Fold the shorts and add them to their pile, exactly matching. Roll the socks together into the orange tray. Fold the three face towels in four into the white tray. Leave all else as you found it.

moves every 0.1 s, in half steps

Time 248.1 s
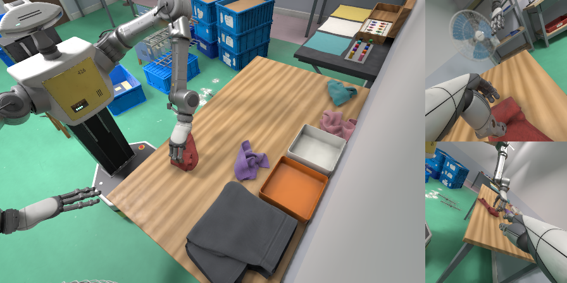C551 R374666316517598512580479556039t530605601i529655604m505666610r482653610e264603315 L454681386497600491530509595055t513485634i525413635m507413635r489413631e459574479

L498498501
hold
hold
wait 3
Le502504499
Le509516505
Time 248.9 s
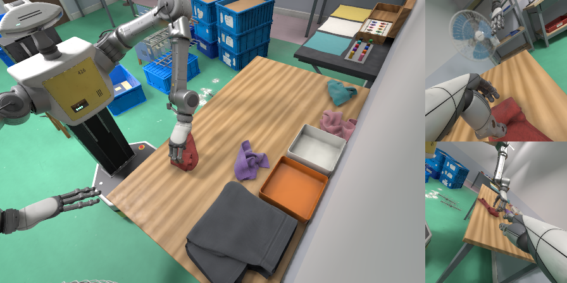C551 R374666316517598512580479556039t530605601i529655604m505666610r482653610e264603315 L454681386497600491530509595056t513485634i525413635m507412635r489412631e459574479

L499500503e512520512
Le514524512
Le513524510
Le511524510
Le510524509
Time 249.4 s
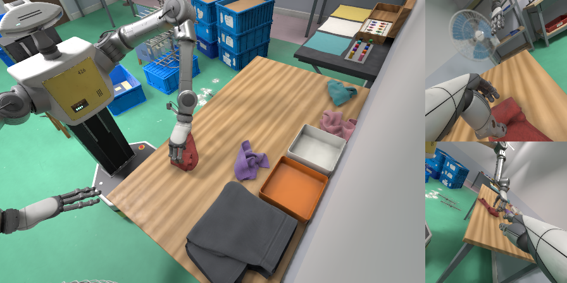C551 R374666316517598512580479556039t530605601i529655604m505666610r482653610e264603315 L454681386498600491530509595056t513485634i525413635m507412635r489412631e462579483

Le510524509
Le511524510
L499498503e512530508
Le512532508
Le512534508
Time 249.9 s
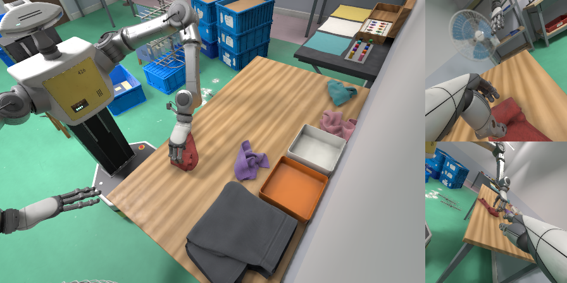C551 R374666316517598512580479556039t530605601i529655604m505666610r482653610e264603316 L454681386498600491530509595056t513485634i525413635m507412635r489412631e465585486

Le512534512
Le513538514
Le513544516
Le513548516
Le513554516
